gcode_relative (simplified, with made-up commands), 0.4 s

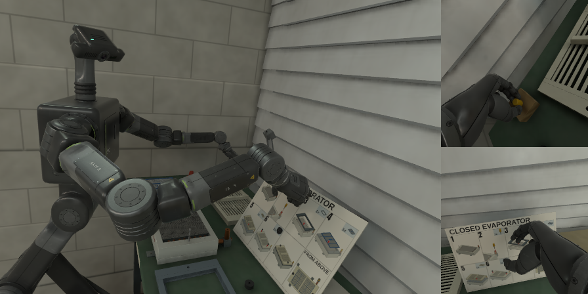R 635 -252 273, 9 64 -76, 99 -14 0, 46, tips 15 16 125, 23 77 125, 6 78 125, -10 40 66, -21 39 59. L 621 433 57, 0 0 -100, -98 21 0, 10, tips 15 -32 124, 24 -58 126, 6 -56 126, -10 -41 66, -21 -39 59. Base. Camera 314 -958 609, 15 95 -27, 99 -12 10

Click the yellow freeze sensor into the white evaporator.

T1 G91 G1 X0.0 Y0.0 Z0.0 A0.0 B0.0 C0.0 S46.6
T2 G91 G1 X-0.5 Y-1.6 Z23.2 A0.1 B-0.1 C-0.3 S0.0
T2 M100 (thumb) 1.0 -12.3 -4.8
T2 M100 (index) -1.8 10.3 -2.9
T2 M100 (middle) 0.1 4.1 -3.6
T2 M100 (ring) 0.1 0.3 -2.5
T2 M100 (little) 0.4 -0.5 -3.1
